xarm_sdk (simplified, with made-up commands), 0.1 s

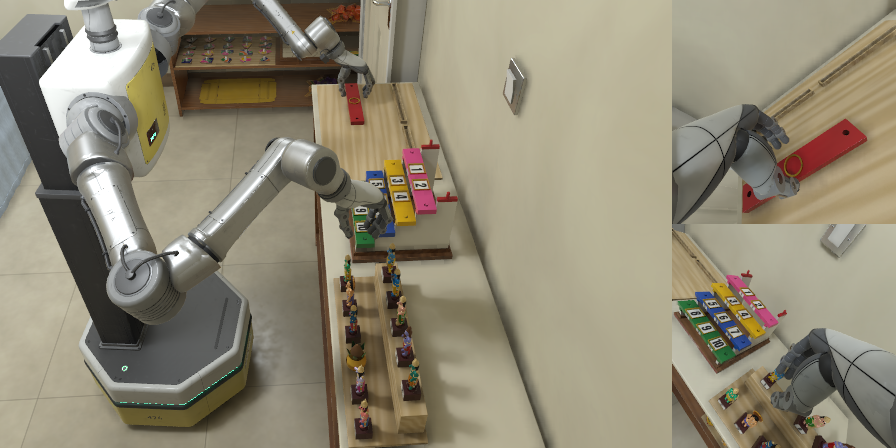R 630 -336 235, 0 0 -100, 90 44 0, 28, tips 15 29 134, 25 73 135, 7 73 135, -11 74 131. L 614 501 57, 0 0 -100, -99 -11 0, 55, tips 13 -15 134, 25 -87 136, 7 -86 135, -11 -87 131. Base. Camera 605 -1190 1045, -2 73 -68, 100 4 1
right.set_servo_cartesian([629.9, -335.9, 235.5, -180.0, -0.1, 116.3])
right.set_gripper_position(232)
right.move_thumb(14.9, 28.5, 134.4)
right.move_index(24.9, 73.1, 135.5)
right.move_middle(6.5, 73.0, 135.3)
right.move_ring(-11.3, 73.5, 131.4)
left.set_servo_cartesian([614.5, 501.5, 56.7, -180.0, 0.0, -83.7])
left.set_gripper_position(448)
left.move_thumb(12.8, -15.4, 134.2)
left.move_index(24.6, -86.6, 135.8)
left.move_middle(6.7, -85.9, 135.1)
left.move_ring(-11.2, -86.8, 131.1)
base.move(0.0, 0.0, 0.0)

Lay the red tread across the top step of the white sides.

right.set_servo_cartesian([629.8, -335.8, 235.6, -180.0, -0.2, 116.3])
right.move_thumb(14.9, 29.0, 133.9)
right.move_index(25.0, 73.1, 135.4)
right.move_middle(6.6, 73.6, 135.3)
right.move_ring(-11.3, 73.8, 131.5)
left.set_servo_cartesian([614.6, 498.8, 56.6, -180.0, 0.0, -83.7])
left.set_gripper_position(451)
left.move_thumb(12.1, -14.7, 133.4)
left.move_ring(-11.2, -86.1, 131.0)
base.move(0.0, 0.1, 0.0)
